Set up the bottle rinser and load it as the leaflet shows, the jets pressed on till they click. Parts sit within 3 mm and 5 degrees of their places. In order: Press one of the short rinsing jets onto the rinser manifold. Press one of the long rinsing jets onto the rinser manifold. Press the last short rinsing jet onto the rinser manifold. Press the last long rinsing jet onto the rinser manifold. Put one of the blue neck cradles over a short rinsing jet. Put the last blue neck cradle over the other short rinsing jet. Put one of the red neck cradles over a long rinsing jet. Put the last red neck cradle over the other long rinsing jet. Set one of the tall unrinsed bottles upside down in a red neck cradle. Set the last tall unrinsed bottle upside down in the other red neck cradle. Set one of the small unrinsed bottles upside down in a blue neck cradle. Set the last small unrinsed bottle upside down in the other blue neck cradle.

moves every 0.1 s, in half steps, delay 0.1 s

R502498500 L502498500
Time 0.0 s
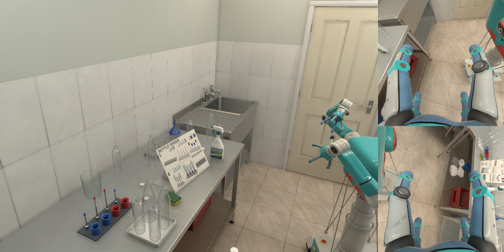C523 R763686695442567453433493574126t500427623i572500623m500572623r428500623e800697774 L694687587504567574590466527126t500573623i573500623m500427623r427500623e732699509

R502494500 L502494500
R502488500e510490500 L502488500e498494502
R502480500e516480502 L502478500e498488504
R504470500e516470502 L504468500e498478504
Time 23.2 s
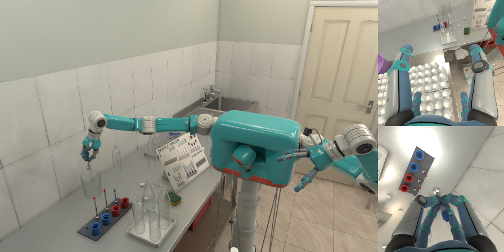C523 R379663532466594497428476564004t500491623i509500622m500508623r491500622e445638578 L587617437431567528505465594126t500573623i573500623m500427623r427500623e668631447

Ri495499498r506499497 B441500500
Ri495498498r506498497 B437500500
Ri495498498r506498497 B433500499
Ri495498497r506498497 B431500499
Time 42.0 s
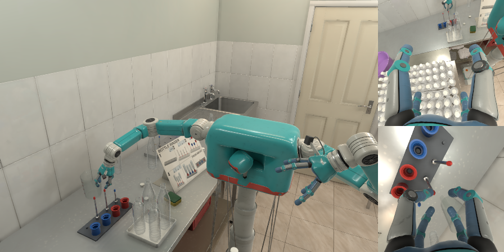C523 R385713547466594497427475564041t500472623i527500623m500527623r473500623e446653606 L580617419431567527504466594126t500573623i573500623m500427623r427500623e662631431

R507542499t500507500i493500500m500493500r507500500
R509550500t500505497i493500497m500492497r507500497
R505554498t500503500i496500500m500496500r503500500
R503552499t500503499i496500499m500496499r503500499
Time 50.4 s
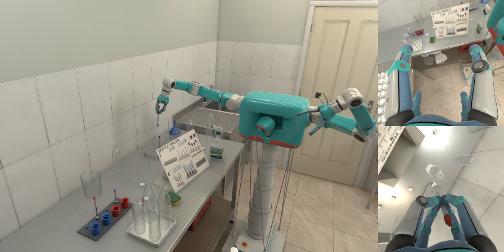C523 R449653671465594497428475565004t500492622i509500623m500509623r491500623e509625728 L641617541431567528505466594126t500573623i573500623m500427623r427500623e723631552

R493510521501502498500t500511493i487501492m500484490r515501491
R484524539500504496500t500518488i477501485m500474482r524501483
R474544561498506495500t500521485i473501480m500470477r528501478
R468556576500506496500i473501480r528501478
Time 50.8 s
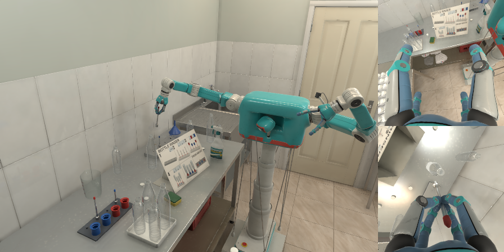C523 R447656676467594497429477566002t500493622i508500622m500509622r492500622e509628729 L641617541431567528505466594126t500573623i573500623m500427623r427500623e723631552

R468566582500506496500i474501480m500470476r528501478
R468570580500504496500i474501481r527501479
R467576577500504496500i474501481r527501479
R468578576500506496500i474501481r527501479
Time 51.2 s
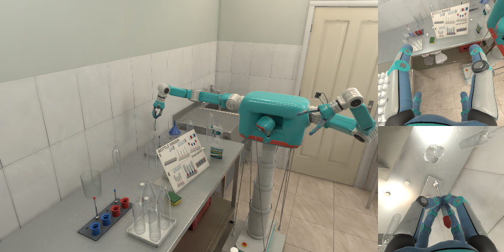C523 R440671693470595498431480569001t500494622i508500622m500509623r492500622e511640735 L641617541431567528505466594126t500573623i573500623m500427623r427500623e723631552

R470582570500506496500i474501481r527501479e510532513
R474588567500504496500i474501481r527501479e506532507
R475592559499504497500i474501481r527501479e506536502
R479598550499504497500i474501480r527501479
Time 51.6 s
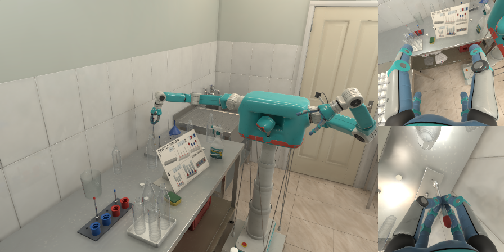C523 R433689708474596499433483572001t500494622i507500622m500509623r492500622e513648737 L641617541431567528505466594126t500573623i573500623m500427623r427500623e723631552

R484598539501504498500i474502480r527502479
R488594528501502498500i474502481r527502479
R493578517i474502481r527502479
R497554507500502500500i474502481r527502479
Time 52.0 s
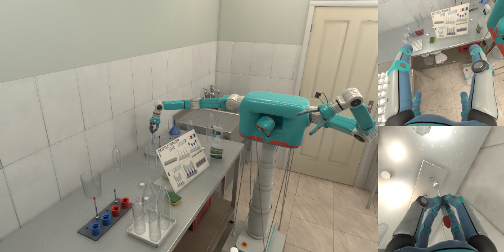C523 R430710716475597499434484573001t500494622i507500622m500509623r492500622e513657735 L641617541431567528505466594126t500573623i573500623m500427623r427500623e723631552

R501526503i474502480r527502479
Ri474502480r527502479
R501498503i474502480r527502479
Ri474502481r527502479
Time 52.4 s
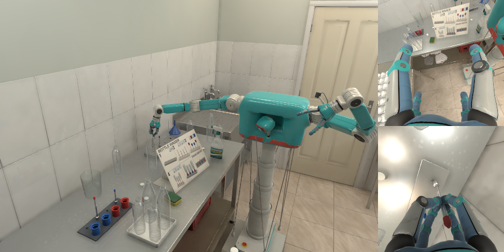C523 R430716717475597499435484574001t500494622i507500622m500509623r492500622e513661733 L641617541431567528505466594126t500573623i573500623m500427623r427500623e723631552

R500498500i474502481m500469475r527502479
R500504494502500496500i474502481r527502479
R503510488505500493500i474502480r527502479
R504514486507500494500i474503480r527502479
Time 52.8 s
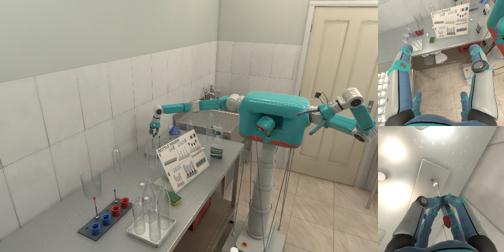C523 R430716716476597500434484574001t500494622i507500622m500509623r492500622e513661732 L641617541431567528505466594126t500573623i573500623m500427623r427500623e723631552

R504512491506500496500i474503481r527503479
R502508496503500497500i474503481r527503479
Ri474503481r527503479
Ri474503480r527503479
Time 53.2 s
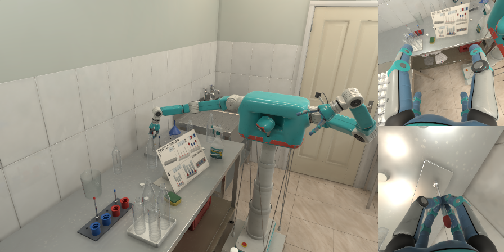C523 R430719714480598504434483573001t500494622i507500622m500509623r492500622e511662729 L641617541431567528505466594126t500573623i573500623m500427623r427500623e723631552

R502496501i474503481r527503480
Ri474503481r527503480
Ri474503481r527503480
Ri474503481r527503479
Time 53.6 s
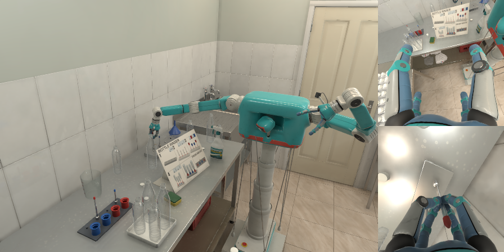C523 R430719714480598504434483573001t500494622i507500622m500509623r492500622e511662729 L641617541431567528505466594126t500573623i573500623m500427623r427500623e723631552

R500502500i474503481r527503479
R500508500i474503481r527503479
R502512501i474503480r527503479
R501512503t500519486i474503480m500469474r527503479
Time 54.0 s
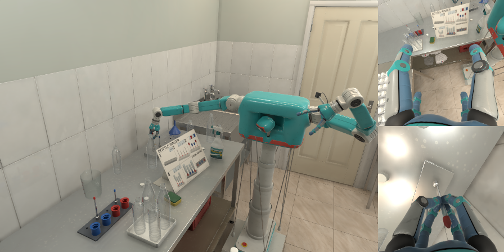C523 R430721714480598504434483573001t500494622i507500622m500509623r492500622e511663728 L641617541431567528505466594126t500573623i573500623m500427623r427500623e723631552

R501514503i474503480r527503479
R502514501i474503481r527503479
R500508500i474503481r527503479
Ri474503481r527503479
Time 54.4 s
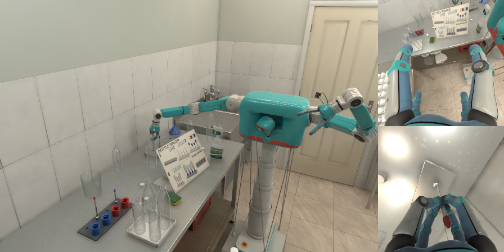C523 R430724714480598504434484573001t500494622i508500622m500509623r492500622e511664728 L641617541431567528505466594126t500573623i573500623m500427623r427500623e723631552

Ri474504481r527503479
Ri474504481r527503479
Rt500522483i470503475m500465467r531503474
R502498501t500527477i464503466m500460457r536503464
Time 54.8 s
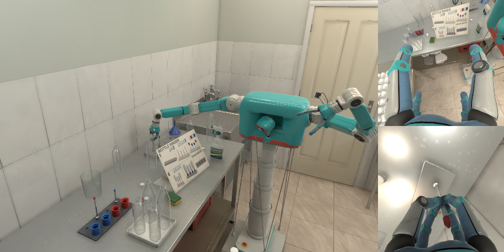C523 R430724714480598504434483573001t500494622i507500622m500509623r493500622e511665727 L641617541431567528505466594126t500573623i573500623m500427623r427500623e723631552

Rt500527476i464503464m500460455r537503462
R502502501i464503464r537503462
R502508501i464503464m500460456r537503463
R502512501i464503464r537503463
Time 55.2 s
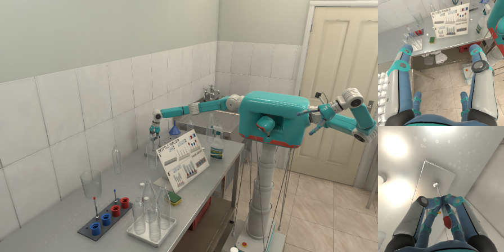C523 R430724714479598504434483573001t500495621i507500622m500509622r493500622e511665727 L641617541431567528505466594126t500573623i573500623m500427623r427500623e723631552

R504518502i464503464r537503463
R504522502i464503464r537503463
R503526503i464503465r536503463
R503532503t500525478i464503465r536503463
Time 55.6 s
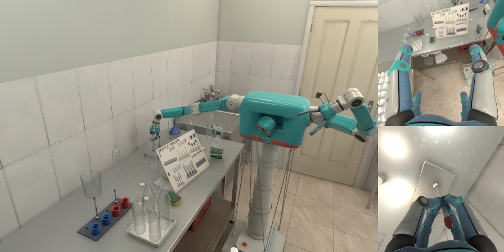C523 R430725714478598504434483573001t500495621i507500622m500509622r493500622e511665727 L642617541431567528505466594126t500573623i573500623m500427623r427500623e723631552

R505536504t500526477i463500461m500460460r537500461
R506534502
hold
hold
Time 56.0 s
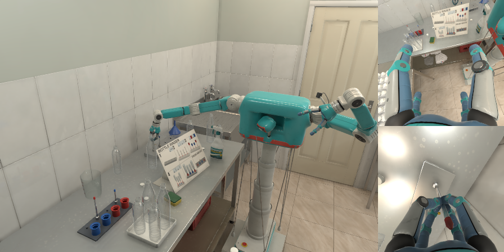C523 R430725714478597504434482573000t500496620i507500622m500510623r493500621e511666727 L642617541431567528505466594126t500573623i573500623m500427623r427500623e723631552

hold
R503526503t500524480i465500465m500462463r535500465
R503516503t500519486i470500475m500467473r530500475
R501508503t500514491i477500483m500474482r523500483
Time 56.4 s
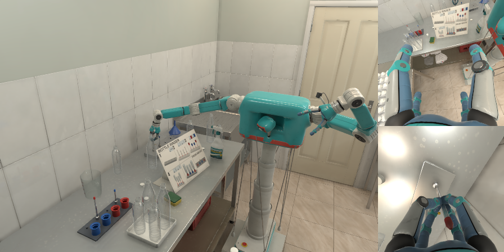C523 R430725714478598504434482573001t500496620i507500622m500510623r493500621e511665727 L642617541431567528505466594126t500573623i573500623m500427623r427500623e723631552

R501500503t500508495i484500490m500481489r516500490
R501496503t500506497i488500493m500485492r512500493
R499492502t500505498i490500495m500488494r510500495
R499490502t500504498i492500496m500490495r508500496
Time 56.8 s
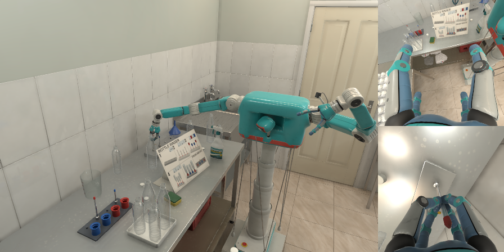C523 R430724714480598504434483573003t500494622i508500622m500510623r492500622e511665727 L641617541431567528505466594126t500573623i573500623m500427623r427500623e723631552

R500488500t500504498i493500496m500492496r507500496
R500488500t500503498i494500497m500493497r506500497
Ri495500497m500494497r505500497
Rt500503498m500495497
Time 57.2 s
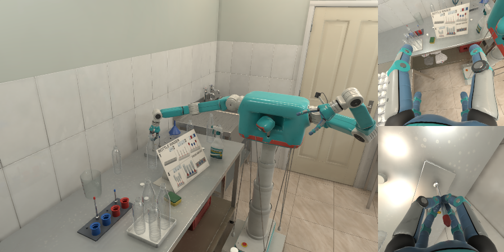C523 R430724714480598504434484573004t500493623i509500623m500510624r491500623e511665727 L641617541431567528505466594126t500573623i573500623m500427623r427500623e723631552

Ri496499498m500495498r505499498
R500490500t500502499i497500499m500497498r504500498
R502478501t500501500i499500500m500499500r501500500
R501462503t500499500i501500500m500501500r500500499
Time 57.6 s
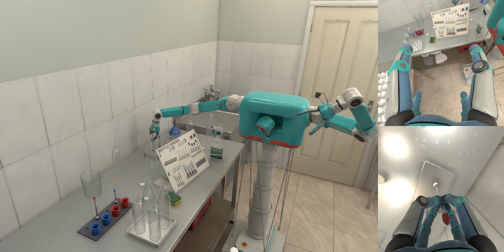C523 R430723714480598504434483573005t500492623i509500623m500511624r490500624e511664727 L641617541431567528505466594126t500573623i573500623m500427623r427500623e723631552

R501444503t500498500i502500500m500502500r498500500
R501430503t500497499i504500499m500503499r497500499
R501414503t500496500i505500500m500505500r496500500
R501400503t500488500i512500500m500511500r489500500e495448513
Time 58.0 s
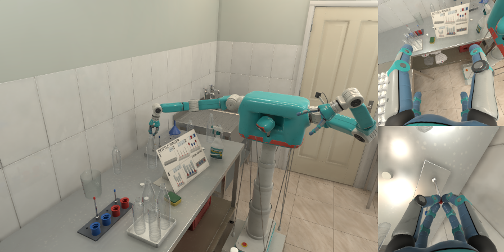C523 R430710714479598504434483573010t500489623i512500623m500513624r487500623e511659730 L641617541431567528505466594126t500573623i573500623m500427623r427500623e723631552

R502396501t500484500i515500500m500514500r485500500e492444508
R502398501t500487500e494444504
R501416503
R499436502
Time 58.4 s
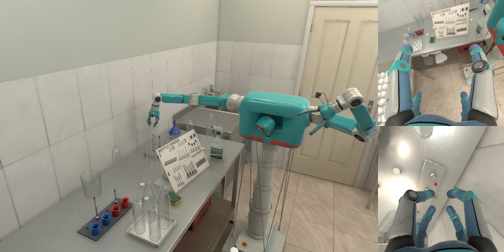C523 R430689714480598504434483573039t500474623i525500623m500526624r474500623e510648732 L641617541431567528505466594126t500573623i573500623m500427623r427500623e723631552

R499464502
hold
hold
hold
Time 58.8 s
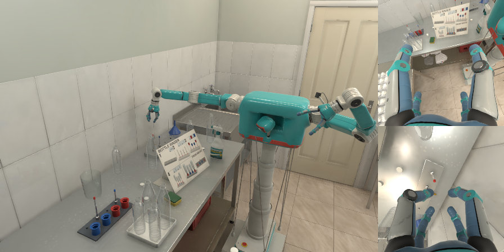C523 R430683714480598504434483573042t500472623i527500623m500528624r472500623e509643732 L641617541431567528505466594126t500573623i573500623m500427623r427500623e723631552

hold
R502498501
R502500501
hold
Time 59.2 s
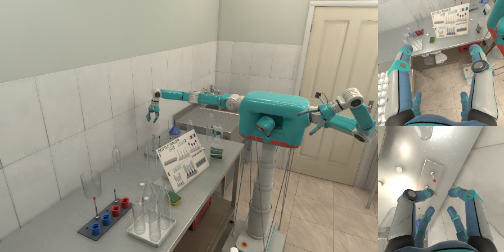C523 R430683714480598504434483573042t500472623i527500623m500528624r472500623e509643732 L641617541431567528505466594126t500573623i573500623m500427623r427500623e723631552

R501498503
hold
hold
hold
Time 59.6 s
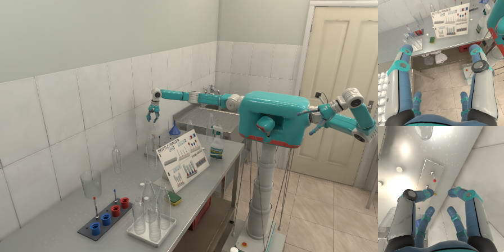C523 R430683714480598504434483573042t500472623i527500623m500528624r472500623e509643732 L641617541431567528505466594126t500573623i573500623m500427623r427500623e723631552

B505500500
B515500500
B526500500
B535500500
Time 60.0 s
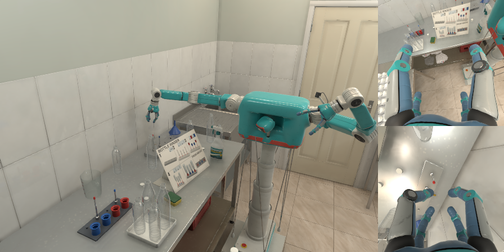C523 R429683711480598504434483573042t500472623i527500623m500528624r472500623e508643729 L640616538431567528505466594126t500573623i573500623m500427623r427500623e722631550

B544500501
B552500501
B559500502
B563500503
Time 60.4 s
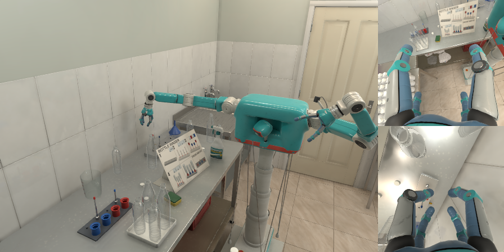C523 R419683693480598504434483573042t500472623i527500623m500528624r472500623e500643713 L630617520431567528505466594126t500573623i573500623m500427623r427500623e713631533

B567500503
B569501504
B569501505
B566501503
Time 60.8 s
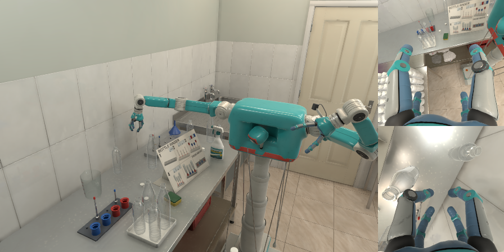C523 R405683666480598504433483573042t500472623i527500623m500528624r472500623e487643688 L618617494431567528504466594126t500573623i573500623m500427623r427500623e701631509

B561501501
B556501501
B549501500
B540501499
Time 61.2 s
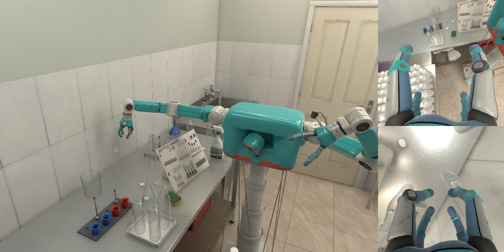C523 R395683644480598504433483572042t500472623i527500623m500528624r472500623e474643663 L608617473431567527504465594126t500573623i573500623m500427623r427500623e690631486

B530501498
B520501498
hold
hold
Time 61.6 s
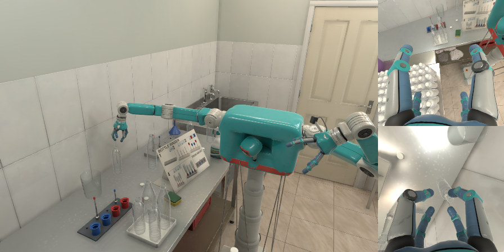C523 R388683631480598504433483572042t500472623i527500623m500528624r472500623e467643650 L602617461431567527503465594126t500573623i573500623m500427623r427500623e684631474

hold
hold
hold
hold
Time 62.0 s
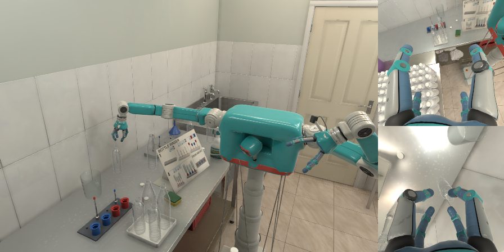C523 R388683631480598504433483572042t500472623i527500623m500528624r472500623e467643650 L602617461431567527503466594126t500573623i573500623m500427623r427500623e684631474

hold
hold
hold
hold
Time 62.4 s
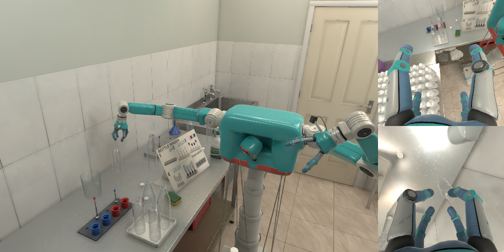C523 R389683632480598504433483572042t500472623i527500623m500528624r472500623e468643651 L602617461431567527504466594126t500573623i573500623m500427623r427500623e683631473

R503506479499500502500 B500500500
R505518459500500504500
R507530433500500504500
R507538414499500506500
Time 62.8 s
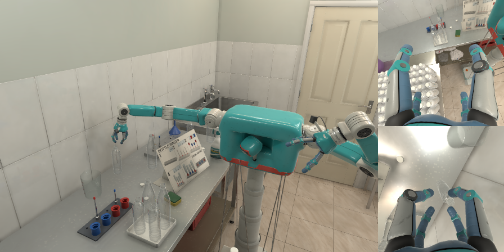C523 R389686626478597504433482572042t500472623i527500623m500528624r472500623e468645650 L602617461431567527504466594126t500573623i573500623m500427623r427500623e683631474

R509542401499500506500
R509546399499500506500
R509546401498500505500
R509548401498500505500
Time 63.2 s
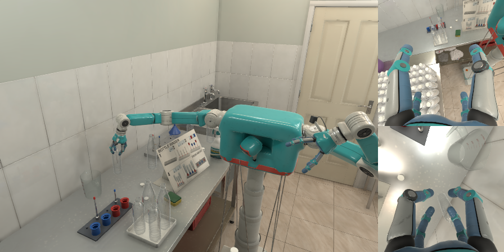C523 R391696605474596503434479572042t500472623i527500623m500528624r472500623e465652644 L602617461431567527504466594126t500573623i573500623m500427623r427500623e683631474

R510550402499500506500
R510552402499500506500
R509554406498500505500
R508556407498500505500
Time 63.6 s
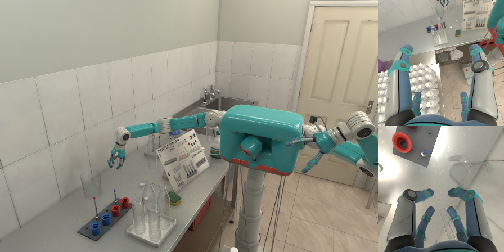C523 R392707584470595503435477573042t500472623i527500623m500528624r472500623e463660631 L602617461431567527504466594126t500573623i573500623m500427623r427500623e683631474

R509560414499500506500
R510562423498500505500
R506554446498500505500
R502542470
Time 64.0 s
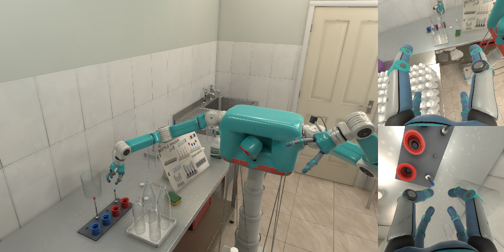C523 R393719568466594502436476573042t500472623i527500623m500528624r472500623e464669616 L602617461431567527504466594126t500573623i573500623m500427623r427500623e683631474

R502524490
hold
R501498503
hold
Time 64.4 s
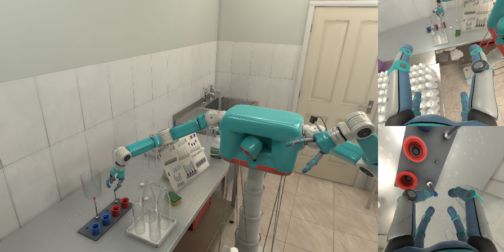C523 R394725563465594501437475573042t500472623i527500623m500528624r472500623e465672612 L602617461431567527504466594126t500573623i573500623m500427623r427500623e683631474

R499500502t500504500i496500500m500495500r504500500
R502516501t500512500i489500500m500487500r512500500
R504534502i489500500r512500500
R504552502t500503499i494500499m500493498r506500498
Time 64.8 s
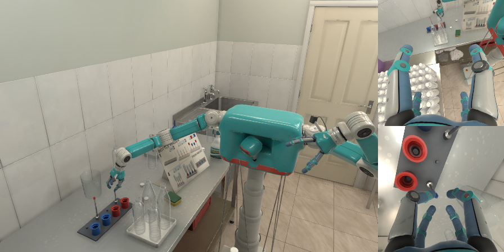C523 R394728563465594501436476573028t500480623i521500623m500521624r478500624e465672612 L602617461431567527504466594126t500573623i573500623m500427623r427500623e683631474

R501558503499500502500t500502500i498500500m500496499r503500499
R502554501t500502499i497500499m500496498r504500499
R501542503t500507498i492500497m500491497r508500497
R500520500t500501500i499500500m500499500r499500500
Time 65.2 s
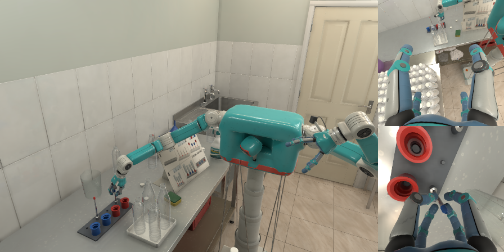C523 R394740564464593501437475573017t500484622i516500622m500514622r485500622e467677609 L602617461431567527504466594126t500573623i573500623m500427623r427500623e683631474

R500504500t500502500i496500499m500496499r503500499
Rt500497502i503500502m500504502r496500502
Rt500501499i498500499m500498499r502500499
Rt500499501i502500502m500504502r498500502
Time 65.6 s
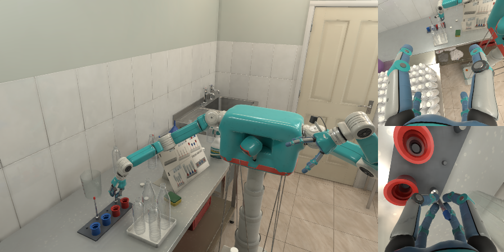C523 R394742563464593501437475573013t500485623i514500622m500512622r486500622e468678607 L602617461431567527504466594126t500573623i573500623m500427623r427500623e683631474

Ri502500501m500503501r499500501
Ri502500501
R500496500
hold
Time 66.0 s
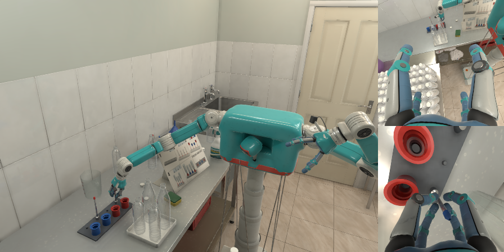C523 R394742563464593501437475573017t500485623i515500623m500515623r485500623e468678607 L602617461431567527504466594126t500573623i573500623m500427623r427500623e683631474

hold
hold
Rt500506500i495500500m500495500r504500500
hold
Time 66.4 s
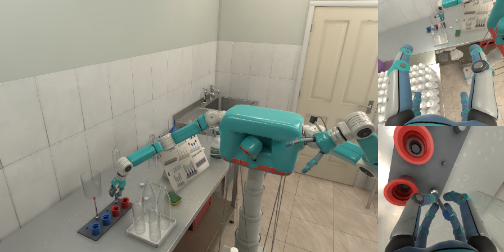C523 R393741563464593501437475573017t500484623i515500623m500515623r485500623e468677607 L602617461431567527504466594126t500573623i573500623m500427623r427500623e683631474

Rt500506499i495500500m500495500r505500500
Rt500506500i495500500m500495500r505500500
Rt500505500i495500500m500495500r505500500
Rt500500499i494500500m500499500r500500499
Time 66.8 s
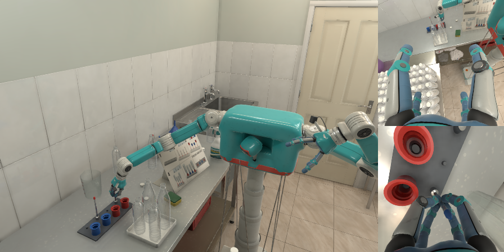C523 R394741563464593501437475573006t500491624i510500624m500511624r489500624e468677607 L602617461431567527504466594126t500573623i573500623m500427623r427500623e683631474

Rt500503498i497500498m500496498r503500498
Rt500507497i493500496m500490495r508500496
Rt500508497i493500495m500490495r510500496
Rt500506497i494500497m500492496r508500497
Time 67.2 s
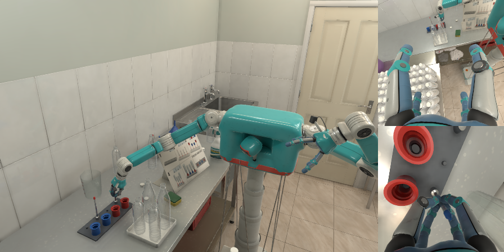C523 R393741563464593501437475573004t500492624i508500624m500510624r489500623e468677607 L602617461431567527504466594126t500573623i573500623m500427623r427500623e683631474

R502490501
R502478501
R499458502
R499440502
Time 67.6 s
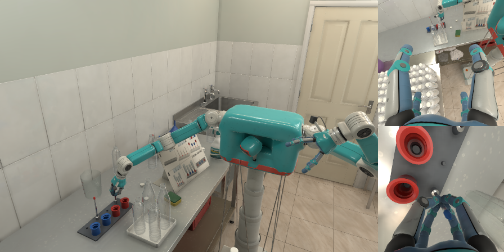C523 R394739563464593501437475573004t500492624i508500623m500510624r490500624e468677608 L602617461431567527504466594126t500573623i573500623m500427623r427500623e683631474

R501418503e482466527
R501400503
R501388503m499491495
R502384501m499491495
